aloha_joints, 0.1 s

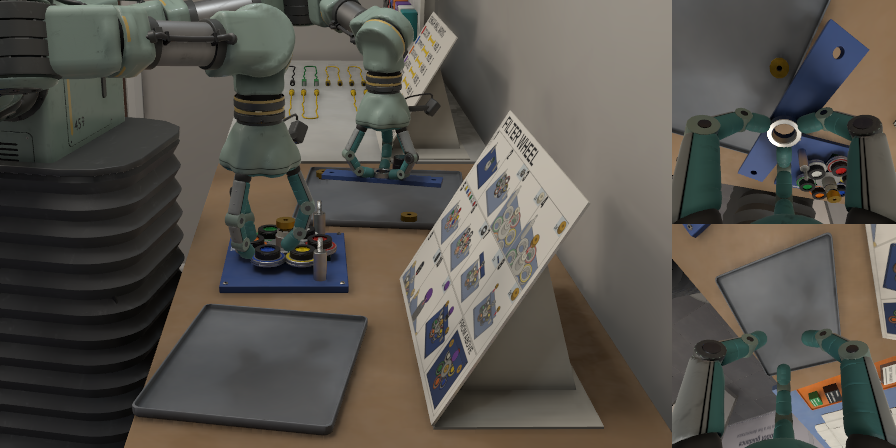R joints 120 54 -116 109 -105 101 -114, 457 -301 158, 0 0 -100, 69 -73 0, 46, tips 0 -31 146, 27 16 147, -27 15 146. L joints 103 37 -105 94 -111 98 -5, 534 203 95, 1 0 -100, 86 -51 0, 32, tips 0 24 132, 21 -13 133, -20 -11 131. Torso joints 335. Base. Camera 753 -1381 573, -17 93 -33, 98 19 1
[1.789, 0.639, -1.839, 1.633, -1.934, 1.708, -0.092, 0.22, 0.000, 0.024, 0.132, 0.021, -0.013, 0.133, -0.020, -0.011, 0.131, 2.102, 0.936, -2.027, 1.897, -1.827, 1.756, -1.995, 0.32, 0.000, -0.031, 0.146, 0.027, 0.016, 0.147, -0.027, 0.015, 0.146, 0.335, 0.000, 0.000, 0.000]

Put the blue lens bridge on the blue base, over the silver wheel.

[1.802, 0.573, -1.836, 1.683, -1.915, 1.692, -0.261, 0.12, 0.000, 0.016, 0.127, 0.006, -0.004, 0.123, -0.008, -0.005, 0.124, 2.102, 0.936, -2.027, 1.896, -1.827, 1.755, -1.996, 0.32, 0.000, -0.030, 0.146, 0.027, 0.016, 0.147, -0.026, 0.015, 0.146, 0.335, 0.000, 0.000, 0.000]
